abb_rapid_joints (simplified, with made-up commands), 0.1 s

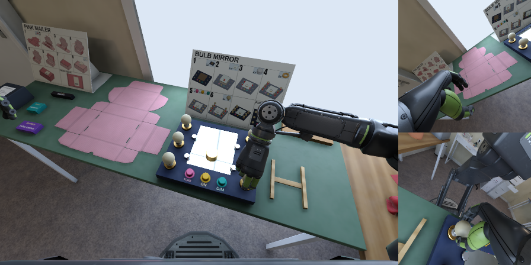R joints 72 47 -89 106 112 -87 -99, 319 -164 94, -1 0 -100, -91 42 1, 37, tips 16 21 124, 24 73 125, 6 74 125, -10 43 56, -22 41 51. L joints 86 105 -68 110 100 -69 -4, 360 484 310, 1 -1 -100, -98 19 -1, 45, tips 15 -16 125, 24 -77 125, 6 -77 125, -10 -40 66, -22 -39 59. Torso joints 429. Base. Head 0 52. Camera 96 2 612, 62 0 -78, 0 -100 0
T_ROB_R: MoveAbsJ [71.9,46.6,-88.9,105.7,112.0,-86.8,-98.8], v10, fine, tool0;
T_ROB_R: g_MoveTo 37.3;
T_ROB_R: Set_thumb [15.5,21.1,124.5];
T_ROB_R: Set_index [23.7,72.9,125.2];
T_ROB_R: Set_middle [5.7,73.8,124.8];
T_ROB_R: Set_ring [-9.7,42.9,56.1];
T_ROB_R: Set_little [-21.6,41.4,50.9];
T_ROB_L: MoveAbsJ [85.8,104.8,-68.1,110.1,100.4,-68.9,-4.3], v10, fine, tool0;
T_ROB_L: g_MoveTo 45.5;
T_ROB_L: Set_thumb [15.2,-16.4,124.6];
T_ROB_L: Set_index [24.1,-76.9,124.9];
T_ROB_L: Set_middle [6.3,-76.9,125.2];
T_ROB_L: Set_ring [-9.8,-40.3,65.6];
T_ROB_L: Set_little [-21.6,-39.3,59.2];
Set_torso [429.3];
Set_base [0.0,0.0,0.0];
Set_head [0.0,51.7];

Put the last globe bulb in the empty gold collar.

T_ROB_R: MoveAbsJ [71.1,48.5,-88.2,106.6,112.1,-83.9,-95.0], v80, fine, tool0;
T_ROB_R: g_MoveTo 22.4;
T_ROB_R: Set_thumb [17.7,36.7,121.4];
T_ROB_R: Set_index [22.7,64.9,124.4];
T_ROB_R: Set_middle [5.5,65.7,122.4];
T_ROB_R: Set_ring [-9.9,42.4,55.7];
T_ROB_R: Set_little [-20.9,40.6,51.6];
T_ROB_L: MoveAbsJ [85.8,104.8,-68.1,110.1,100.4,-68.9,-4.4], v10, fine, tool0;
T_ROB_L: g_MoveTo 44.9;
T_ROB_L: Set_thumb [15.5,-16.7,124.4];
T_ROB_L: Set_middle [6.3,-76.4,125.1];
T_ROB_L: Set_ring [-9.8,-40.8,65.1];
T_ROB_L: Set_little [-21.4,-39.3,58.9];
Set_base [0.1,-0.1,0.0];
